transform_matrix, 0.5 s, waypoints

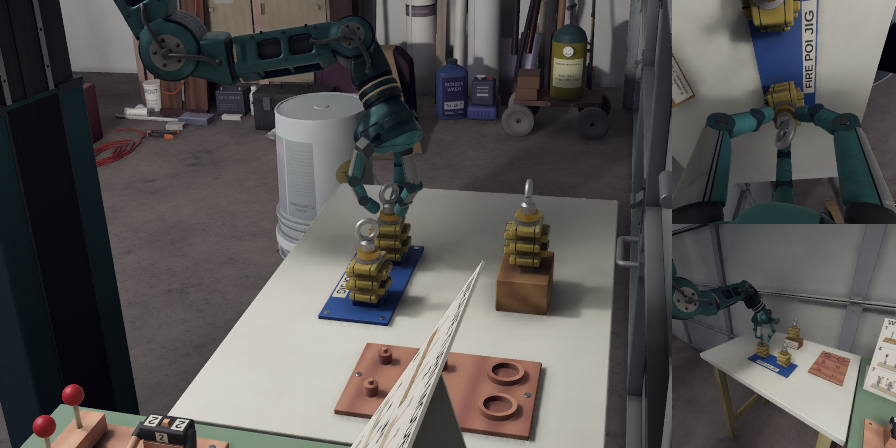R 495 143 102, 0 0 -100, -92 40 1, 30, tips 0 -23 152, 20 12 152, -21 12 152. Base. Camera 1071 -977 647, -47 78 -42, 87 49 -5
matrix: -0.397 -0.918 -0.004 0.495 -0.918 0.397 0.004 0.143 -0.002 0.005 -1.000 0.102; gripper: 0.030; thumb: 0.000 -0.023 0.152; index: 0.020 0.012 0.152; middle: -0.021 0.012 0.152
base: 0.000 0.000 0.000

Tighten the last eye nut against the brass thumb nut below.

matrix: -0.401 -0.916 -0.005 0.494 -0.916 0.401 0.006 0.144 -0.003 0.007 -1.000 0.102; gripper: 0.028; thumb: 0.000 -0.021 0.152; index: 0.019 0.011 0.152; middle: -0.019 0.011 0.152
